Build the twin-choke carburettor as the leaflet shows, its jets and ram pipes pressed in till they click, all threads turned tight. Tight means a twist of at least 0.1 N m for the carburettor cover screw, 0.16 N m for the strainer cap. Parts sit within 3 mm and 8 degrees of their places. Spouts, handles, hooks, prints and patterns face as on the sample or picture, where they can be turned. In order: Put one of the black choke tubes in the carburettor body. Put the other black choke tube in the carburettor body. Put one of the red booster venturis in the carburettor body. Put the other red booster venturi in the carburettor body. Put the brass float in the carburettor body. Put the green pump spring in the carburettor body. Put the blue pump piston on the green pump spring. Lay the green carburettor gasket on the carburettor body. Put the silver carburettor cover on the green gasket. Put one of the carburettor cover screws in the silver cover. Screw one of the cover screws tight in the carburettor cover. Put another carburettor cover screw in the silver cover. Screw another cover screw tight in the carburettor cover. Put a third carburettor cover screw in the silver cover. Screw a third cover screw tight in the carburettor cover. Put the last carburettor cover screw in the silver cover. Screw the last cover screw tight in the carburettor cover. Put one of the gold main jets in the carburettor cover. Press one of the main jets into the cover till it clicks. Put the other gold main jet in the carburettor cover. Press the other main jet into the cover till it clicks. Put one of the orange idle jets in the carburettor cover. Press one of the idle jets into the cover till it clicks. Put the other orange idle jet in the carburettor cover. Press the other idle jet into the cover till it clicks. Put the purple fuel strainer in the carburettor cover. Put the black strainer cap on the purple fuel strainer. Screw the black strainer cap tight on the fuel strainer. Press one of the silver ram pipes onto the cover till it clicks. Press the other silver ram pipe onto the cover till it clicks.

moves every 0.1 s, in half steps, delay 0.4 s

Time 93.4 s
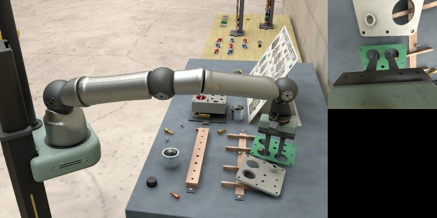C528 R582682511494600503407494536029e495619520

hold
hold
hold
R500498500500500500495
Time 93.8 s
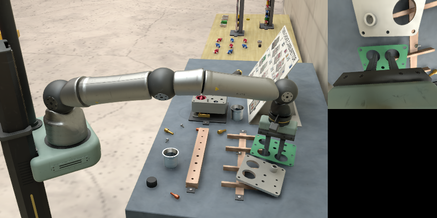C528 R582683511495600502407494536023e495619520

R500498500500500500504
R500500500
hold
hold
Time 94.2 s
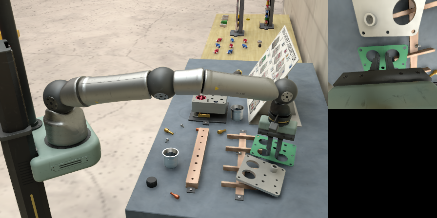C528 R582683511495600502407494536015e495618519

R500490500
R500476500
R500452500500506500500
R500432500498514499500
R492430512498524499500
